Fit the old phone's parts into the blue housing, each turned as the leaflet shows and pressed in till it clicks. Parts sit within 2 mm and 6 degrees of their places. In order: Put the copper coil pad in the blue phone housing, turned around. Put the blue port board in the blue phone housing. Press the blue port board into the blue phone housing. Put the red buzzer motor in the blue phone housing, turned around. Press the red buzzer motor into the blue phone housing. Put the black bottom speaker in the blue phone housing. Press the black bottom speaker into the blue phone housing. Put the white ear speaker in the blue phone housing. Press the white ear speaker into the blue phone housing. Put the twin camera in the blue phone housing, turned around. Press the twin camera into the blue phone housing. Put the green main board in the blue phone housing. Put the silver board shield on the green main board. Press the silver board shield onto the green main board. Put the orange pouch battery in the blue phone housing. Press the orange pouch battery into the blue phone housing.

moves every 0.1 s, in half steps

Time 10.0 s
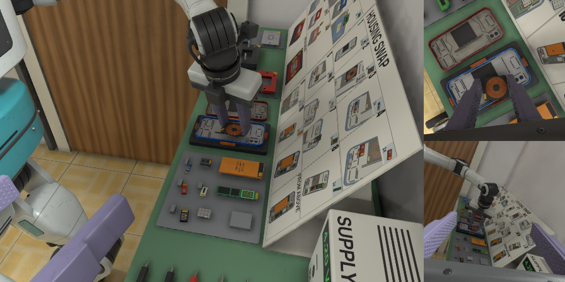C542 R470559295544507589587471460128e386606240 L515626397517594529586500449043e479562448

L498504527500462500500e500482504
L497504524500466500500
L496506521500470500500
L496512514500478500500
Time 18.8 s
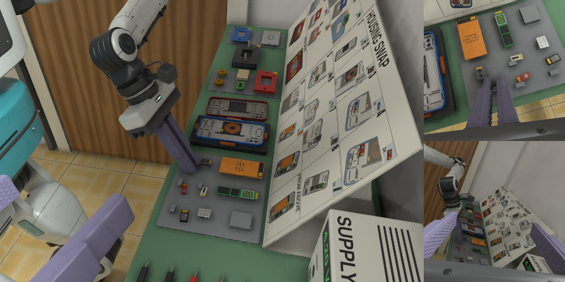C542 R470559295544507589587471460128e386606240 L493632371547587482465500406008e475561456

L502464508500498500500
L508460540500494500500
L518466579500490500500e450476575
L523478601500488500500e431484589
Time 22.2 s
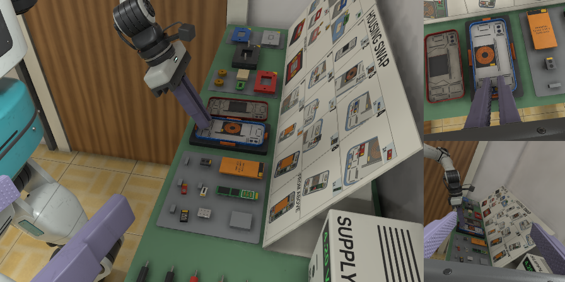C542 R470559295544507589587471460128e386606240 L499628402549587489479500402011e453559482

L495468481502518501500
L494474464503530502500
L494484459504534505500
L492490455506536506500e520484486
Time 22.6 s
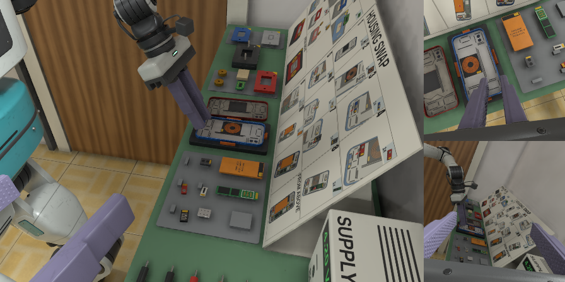C542 R470559295544507589587471460128e386606240 L498623394543588482458502409020e455557480

L492492455505538503500e519484484
L492494455505538503500
L489498456504538505500
L489496456504538505500
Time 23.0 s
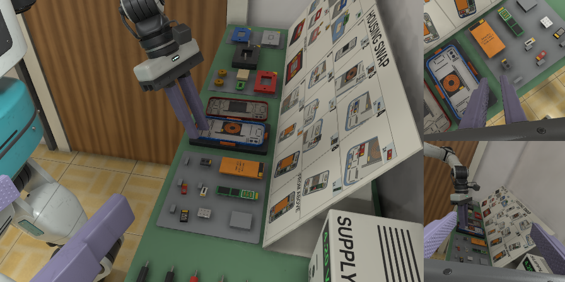C542 R470559295544507589587471460128e386606240 L496622384534590474433504425020e459555476

L489498456505538503500
L491498457505538503500
L491500457504538505500
L490500459504538505500
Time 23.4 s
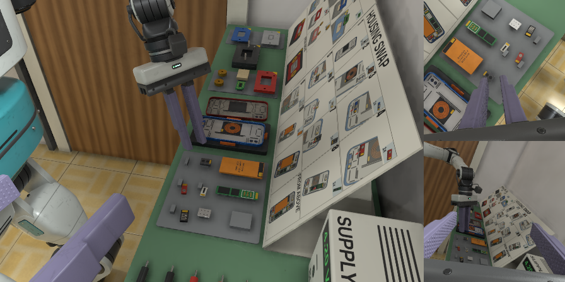C542 R470559295544507589587471460128e386606240 L494621375523592469415504448020e465553470

L488502458505538503500
L488502458505536503500e526488465
L488502458504536505500
L490502459504538505500
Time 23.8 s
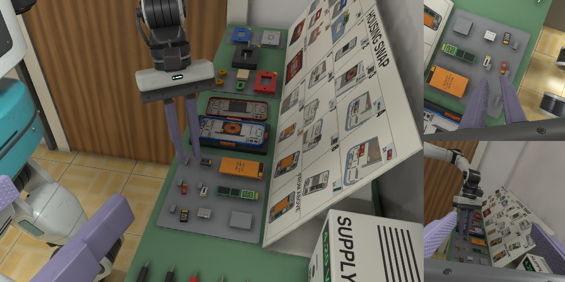C542 R470559295544507589587471460128e386606240 L491622366511594468404503474020e471552462

L490506459505538503500
L490508459505536503500
L491510462504534505500
L491516469502530504500
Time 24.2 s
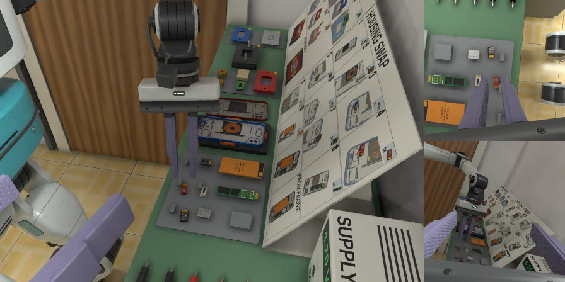C542 R470559295544507589587471460128e386606240 L489624357500595470400500500020e477553452

L495524481502518501500
L497528493
L500520500
hold
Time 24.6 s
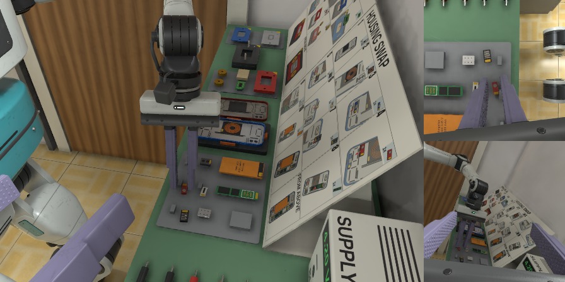C542 R470559295544507589587471460128e386606240 L489628356498596471400500506020e478555449

hold
hold
L500508500
L501516498
L501520498
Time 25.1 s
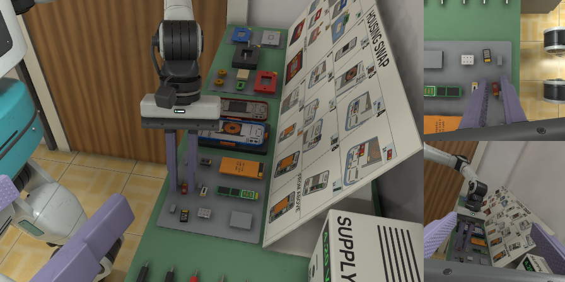C542 R470559295544507589587471460128e386606240 L489631355498596471400500505020e478556449

L500516500
L500510500
L500506500
L500504500
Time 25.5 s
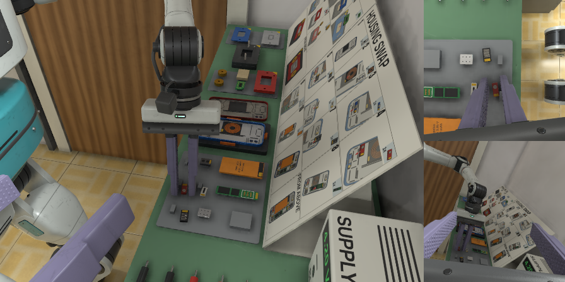C542 R470559295544507589587471460128e386606240 L489633355498596471400500505020e478557449

hold
hold
L500500500500500500488
hold
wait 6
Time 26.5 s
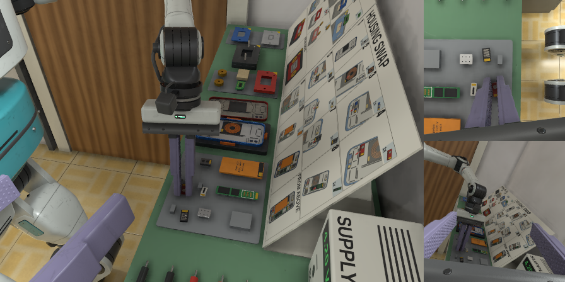C542 R470559295544507589587471460128e386606240 L489633355498596471400500505009e478558449

L500496500
L500488500
L500478500500500500497
L500472500
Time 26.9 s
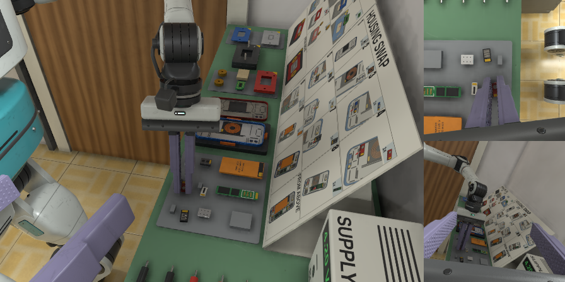C542 R470559295544507589587471460128e386606240 L489630356498596471400500505009e478557449

L500474500
hold
hold
hold
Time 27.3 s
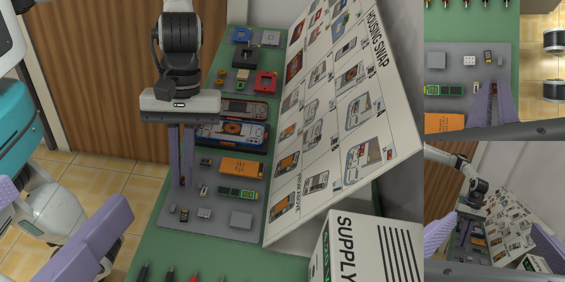C542 R470559295544507589587471460128e386606240 L489627356499596471400500505009e478555449

L501496503500494500500
L503492507500486500500
L508492514500476500500
L509494520500468500500e491488518
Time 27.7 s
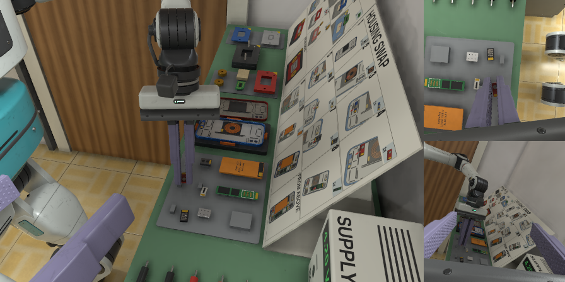C542 R470559295544507589587471460128e386606240 L490626357501596471400500495009e477554451

L508496521500464500500e490486520
L508496521500462500500
L509496524500460500500
L509496524500462500500
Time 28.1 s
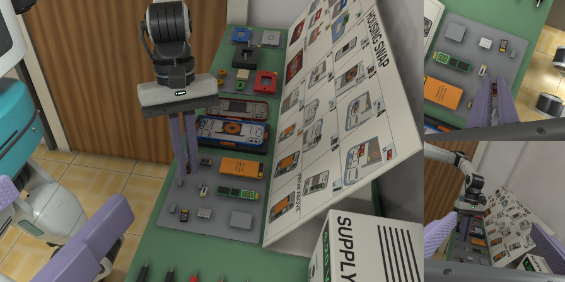C542 R470559295544507589587471460128e386606240 L491625362510595472406500467009e475552455

L509498524500462500500
L510498522500462500500
L510498522500462500500
L509498524502462501500
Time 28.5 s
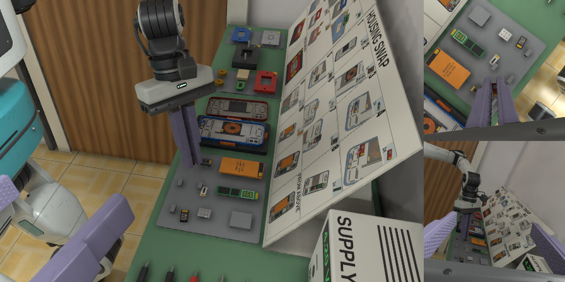C542 R470559295544507589587471460128e386606240 L493624366517595475417500445009e474552458

L509500524502462501500
L509500524501460498500e497490505
L509498524501460498500
L508498526500462500500
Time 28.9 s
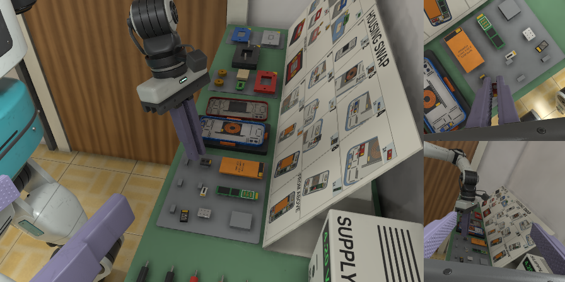C542 R470559295544507589587471460128e386606240 L495624372524595482440500420009e473550459

L508500526500462500500
L506500525500462500500
L506500525500462500500
L508500526502462501500
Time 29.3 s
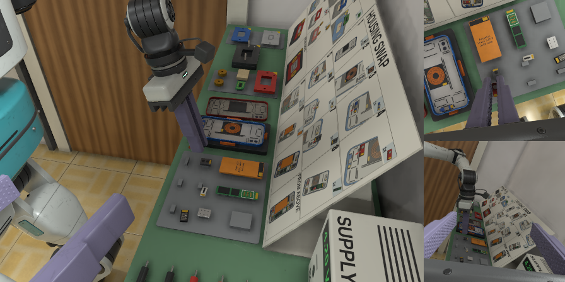C542 R470559295544507589587471460128e386606240 L497624378528595489465500406009e473550459

L506500525502460501500
L506500525500460500500
L506500525500462500500e500492500
L506500525500462500500
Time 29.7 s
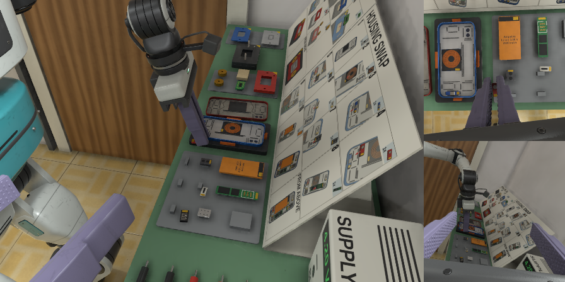C542 R470559295544507589587471460128e386606240 L498624383529596498494500400009e473550459

L506500525501462498500
L505500526501462498500
L505500526500462500500
L503500525502462501500
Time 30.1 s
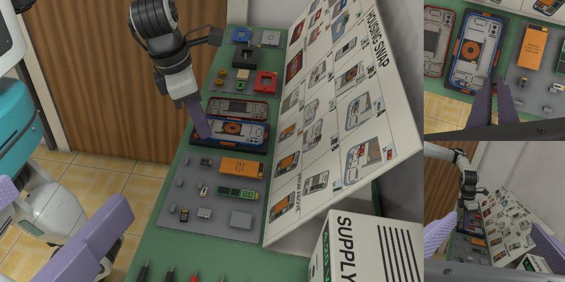C542 R470559295544507589587471460128e386606240 L499624389529595507523500403009e473550459

L504502524502462501500
L504502524500462500500
L503500525500460500500
L503500525500460500500e500494500
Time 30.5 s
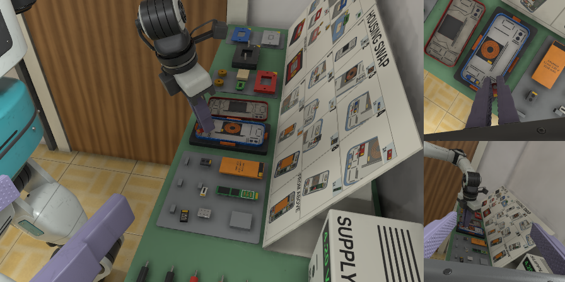C542 R470559295544507589587471460128e386606240 L500624394525596515550500414009e473550458

L504502524500462500500
L504502524500462500500
L502502524500462500500
L502502524500462500500
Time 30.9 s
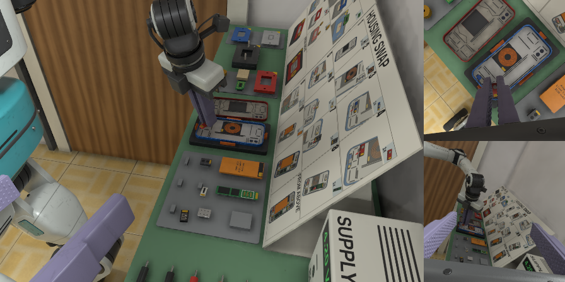C542 R470559295544507589587471460128e386606240 L501625400520596521573500432009e473550458

L502502524502462501500
L503502525502462501500
L503504523501462498500
L503504523501462498500
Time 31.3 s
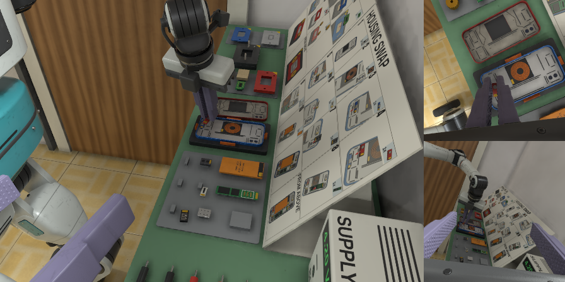C542 R470559295544507589587471460128e386606240 L501625405513595527590500456009e473551459

L502504520500464500500
L501506517500470500500
L502512513500480500500
L500516507500488500500
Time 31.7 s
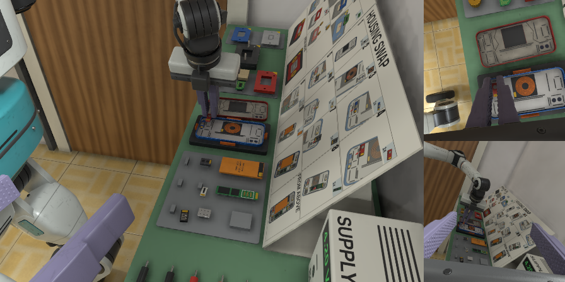C542 R470559295544507589587471460128e386606240 L502627409507595529597500477009e473552459

L501512503
hold
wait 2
L500502500
L500506500
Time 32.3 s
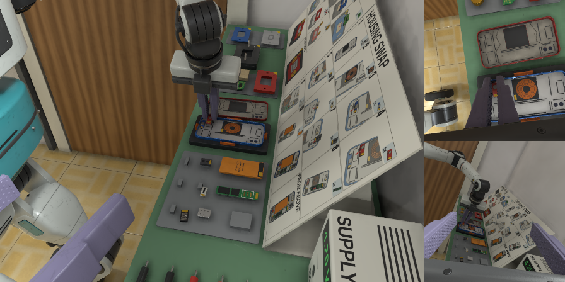C542 R470559295544507589587471460128e386606240 L502628409506595529598500479009e473553459

L498506499
L500504500500500500504
L500504500
L500502500
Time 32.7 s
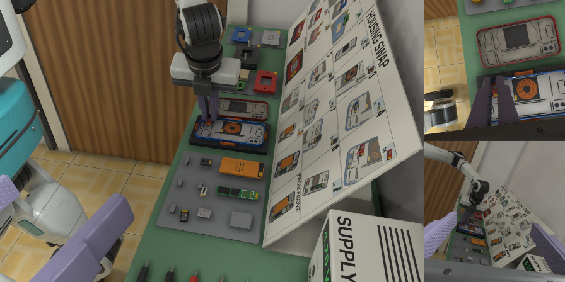C542 R470559295544507589587471460128e386606240 L502630409506595529598500479010e473554459

hold
hold
L500494500e499492502
L500490500e499486497
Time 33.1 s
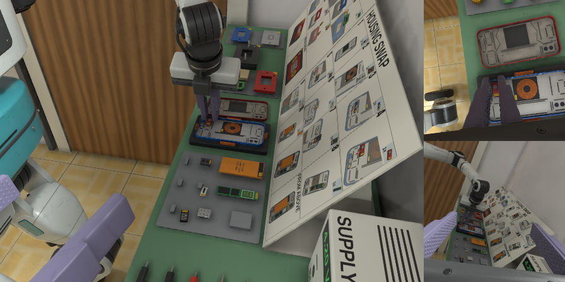C542 R470559295544507589587471460128e386606240 L502629409506595529598500479013e473553459

L508492498e501490494
L515496495e504500493
L512502496
L504508498
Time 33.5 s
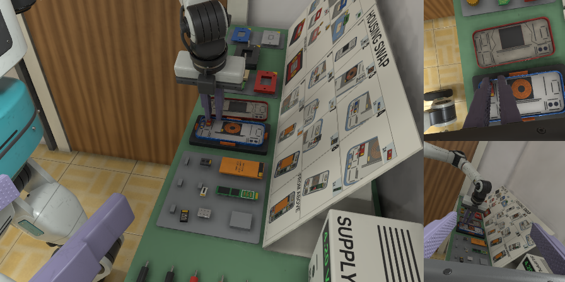C542 R470559295544507589587471460128e386606240 L504629408506595529598500479013e474552458

L500512500
L500512500
L500510500
hold
hold
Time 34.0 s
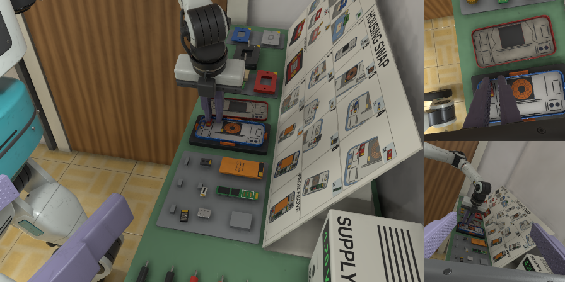C542 R470559295544507589587471460128e386606240 L504630408506595529598500479013e474553458

L498488499
L499470495500504500522
L497464475500518500500
L491470453500530500500
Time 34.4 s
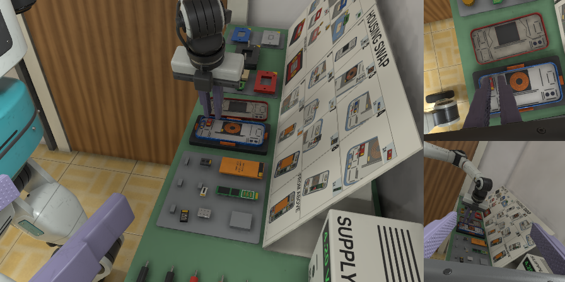C542 R470559295544507589587471460128e386606240 L503624404509595529595500470020e474551457

L490480443500536500500
L490486440500538500500
L492492441500538500500
L490494440500540500500
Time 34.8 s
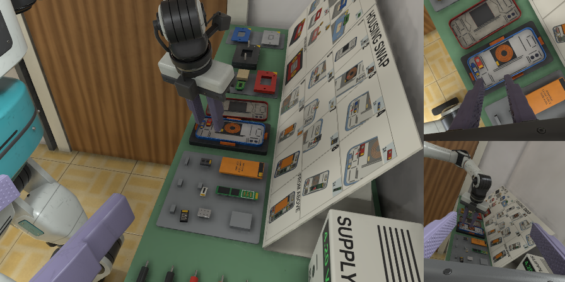C542 R470559295544507589587471460128e386606240 L501621393516595526585500448035e478549449

L488496439500540500500e512486465
L490496440500538500500e511488462
L491496438498538499500
L491498438498538499500
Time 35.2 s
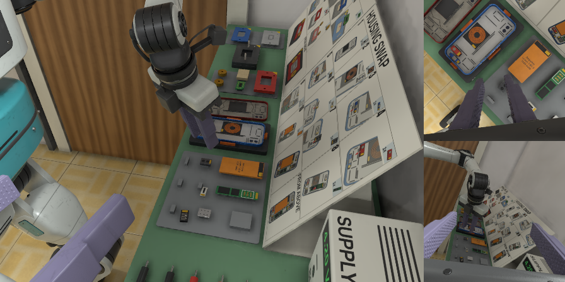C542 R470559295544507589587471460128e386606240 L499620378524595519563500423035e480547441

L488498439500538500500
L488500439500538500500
L489502437500538500500
L489502437500538500500
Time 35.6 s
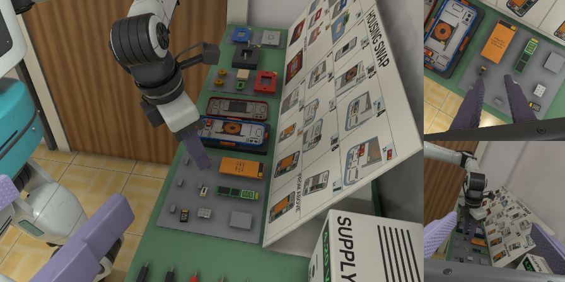C542 R470559295544507589587471460128e386606240 L496621364528595512539501408035e482547432

L488502439498540499500
L488504439498540499500
L486506438499538502500
L488508439500538500500
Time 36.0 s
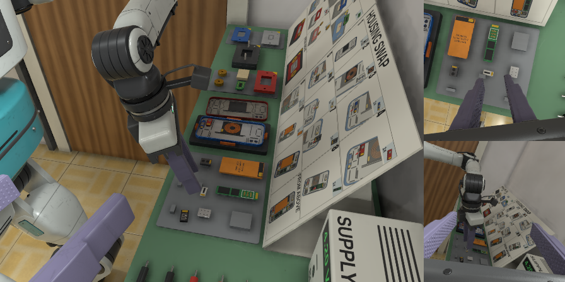C542 R470559295544507589587471460128e386606240 L494621351530595504510501401035e483548424

L488512443498536499500
L490518452500530500500
L494528471500518500500e501508479
L496532491
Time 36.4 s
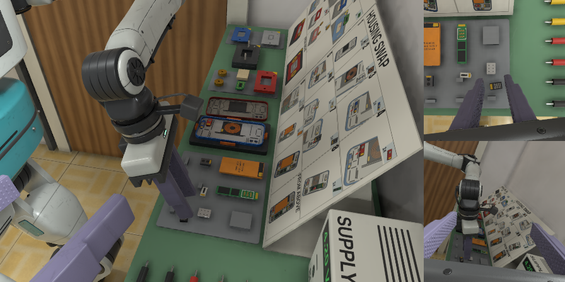C542 R470559295544507589587471460128e386606240 L492626343531595498492501400035e483550417

L500520500
hold
hold
L500500500
L500502500
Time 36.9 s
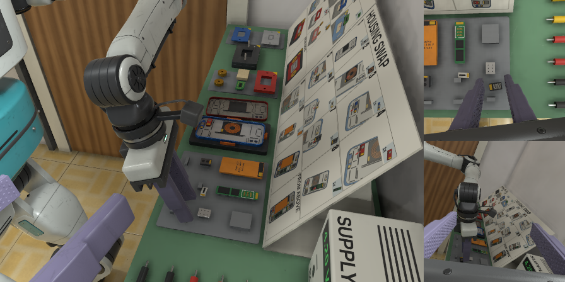C542 R470559295544507589587471460128e386606240 L492628343531595498492500400035e484551417

L500510500
L500516500
L500518500500498500500
L502516501
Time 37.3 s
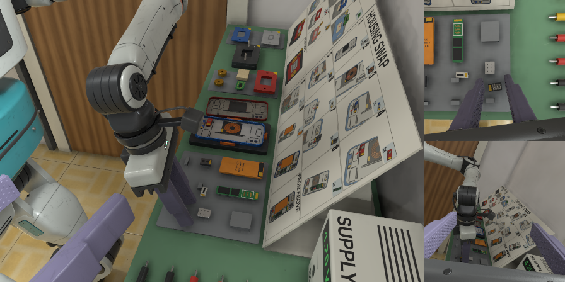C542 R470559295544507589587471460128e386606240 L492631343531595498493500400035e484553417

L502512501
L500506500
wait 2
L500500500500500500485
hold
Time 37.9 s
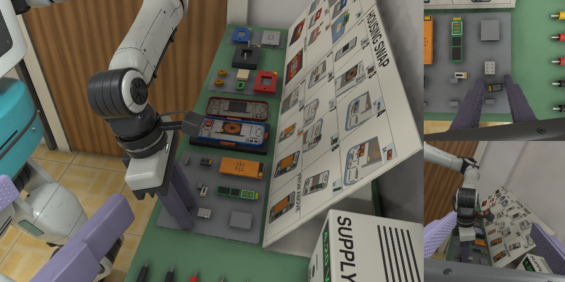C542 R470559295544507589587471460128e386606240 L492632343531595498493500400035e484554417

hold
hold
hold
hold
L501484503
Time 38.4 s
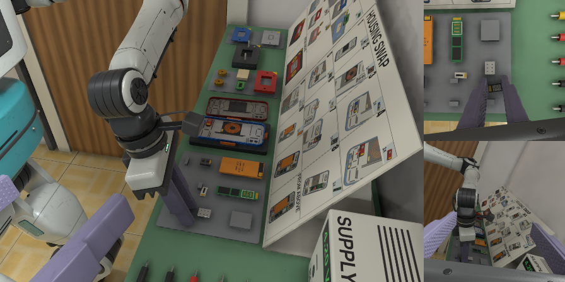C542 R470559295544507589587471460128e386606240 L492632343531595498493500400023e484554416

L502468513500502500500
L507466542500504500500
L512472573500506500500
L515480594499506502500
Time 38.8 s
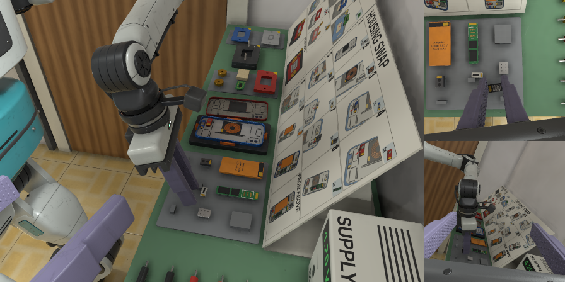C542 R470559295544507589587471460128e386606240 L494626351531595497490500401023e483550427

L516488601502506501500
L517494602502506501500e470496606
L517496602502508501500e460496607
L517500602502508501500e453502605
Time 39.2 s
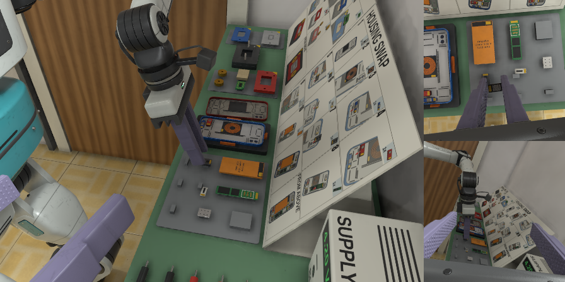C542 R470559295544507589587471460128e386606240 L497624373530595495484500401023e477549451

L517504599500506500500e445508598
L516506589500506500500
L514510577502506501500
L509516550
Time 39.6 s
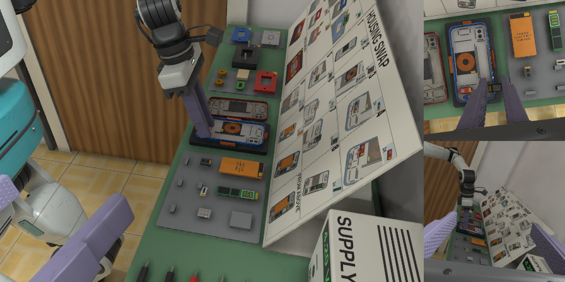C542 R470559295544507589587471460128e386606240 L501625393530595493479499402023e465552470

L503520525
L500512507501500498500
L499504502
hold
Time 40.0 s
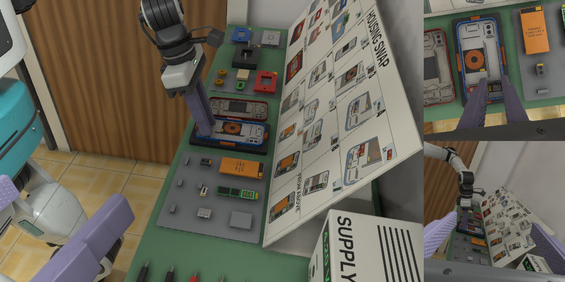C542 R470559295544507589587471460128e386606240 L501628396530595494479500402023e463553473

hold
L502502501
L502504501
L500506500
L500504500500500500514
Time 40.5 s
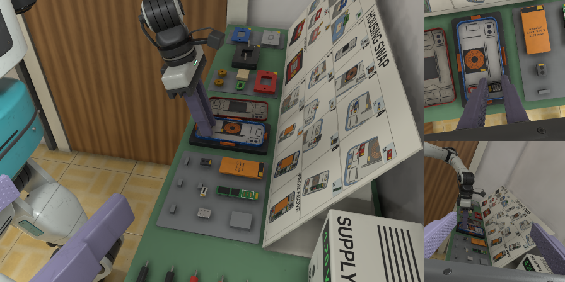C542 R470559295544507589587471460128e386606240 L501628396530595494479500402023e463553473

L500502500500500500504
L500500500
L500496500
L502492501
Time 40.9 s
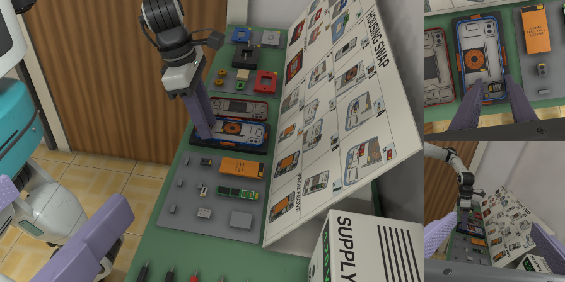C542 R470559295544507589587471460128e386606240 L501629396530595494479500402032e463553473

L504494512
L509500524
L506504520
L502508508
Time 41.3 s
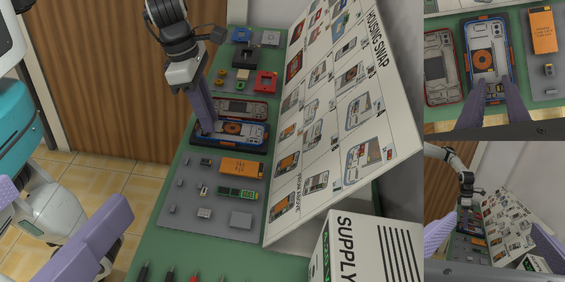C542 R470559295544507589587471460128e386606240 L502628400530595494479500402027e460554475

L502510501
L500512500
hold
L500508500
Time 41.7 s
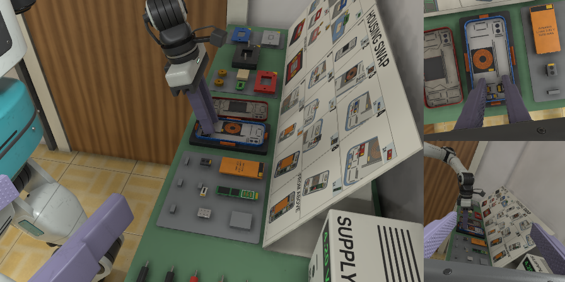C542 R470559295544507589587471460128e386606240 L503629400530595494479500402027e460554475

hold
hold
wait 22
L498488499
L498468492500500500506
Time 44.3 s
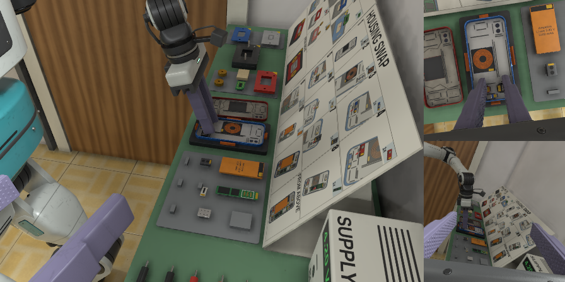C542 R470559295544507589587471460128e386606240 L502629400530595494479500402027e460554475

L498456457e527472467
L497460421501502498500
L498474400501504498500
L496486392
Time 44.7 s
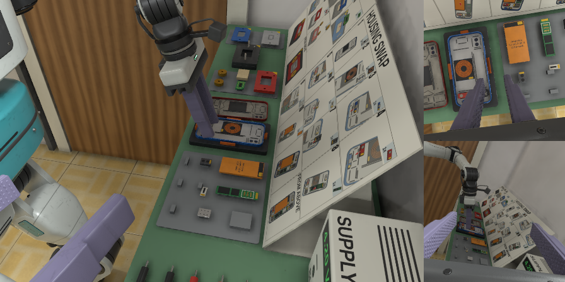C542 R470559295544507589587471460128e386606240 L502621388531595493478500402033e469549464

L493498388498502499500
L495504389499504497500e547490395
L497516402
L498526419
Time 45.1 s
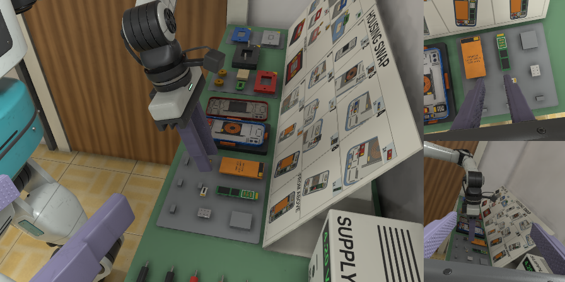C542 R470559295544507589587471460128e386606240 L501621362532595493476501403033e480547441

L498536454498502499500
L499534486
L500522500
hold
